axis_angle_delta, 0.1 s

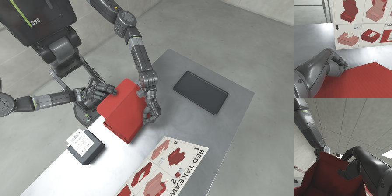R 486 -5 187, 88 45 -13, 13 2 99, 30, tips 14 24 124, 21 70 125, 5 69 125, -10 42 59, -22 41 54. L 657 23 74, -11 -60 -80, -96 -14 24, 0, tips 15 -49 121, 25 -49 125, 5 -47 124, -10 -43 56, -22 -42 51. Base. Camera 822 -149 747, -32 36 -87, 74 67 0

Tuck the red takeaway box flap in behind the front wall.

right position: -2.0 -0.2 0.5; rotation: -0.09 1.00 -0.01 9.7; gripper: 4.0; thumb: 0.0 -0.5 0.0; index: 0.2 0.5 -0.1; middle: 0.0 0.6 0.0; ring: 0.0 -0.1 0.4; little: 0.1 -0.1 0.3
left position: 0.1 0.0 0.7; rotation: -0.85 0.34 0.41 0.1; thumb: -0.2 0.5 0.1; index: 0.1 -0.1 0.0; middle: 0.0 -0.1 0.1; ring: 0.0 0.2 0.5; little: 0.1 0.1 0.4
base: 0.0 0.0 0.0
